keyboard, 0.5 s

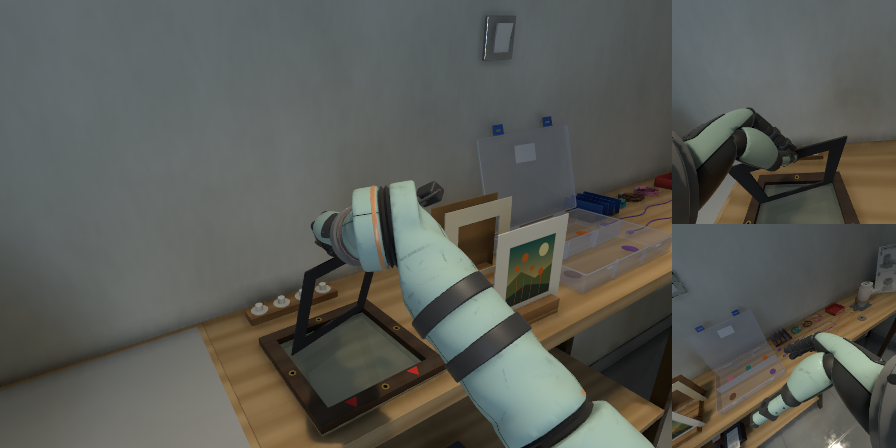R 757 66 601, -81 57 13, 30 22 93, 81, tips 13 -10 103, 18 89 104, 3 90 105. L 4 244 517, 18 77 62, 80 25 -55, 0, tips 12 -33 104, 17 -41 105, 3 -45 104. Base. Camera 413, -2 37 93, 100 5 0

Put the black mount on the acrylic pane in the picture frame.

L> a14 f10 w2 i3 e14 j2 thumb -1 3 2 index 1 -2 1 middle 1 0 0
